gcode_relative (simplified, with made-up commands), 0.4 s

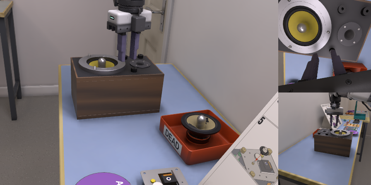R 677 -113 175, 0 0 -100, 99 15 0, 29. Base. Camera 303 -763 433, 49 75 -44, 86 -51 8

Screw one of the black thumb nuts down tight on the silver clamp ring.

G91 G1 X17.7 Y-5.3 Z-7.6 A-0.1 B0.1 C36.8 S28.9
